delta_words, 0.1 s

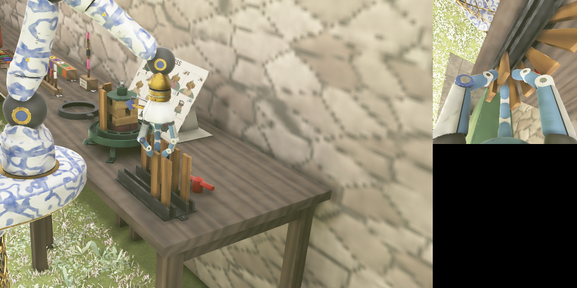R -119 587 1329, 0 100 0, 80 0 60, 29, tips 0 -22 147, 20 12 147, -20 11 146. Base. Camera 764, 3 39 92, 100 -8 0

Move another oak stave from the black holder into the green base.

R right 1 down 14 away 1 tipaway 0 close 16t500508500i493496500m507496500 B500500500
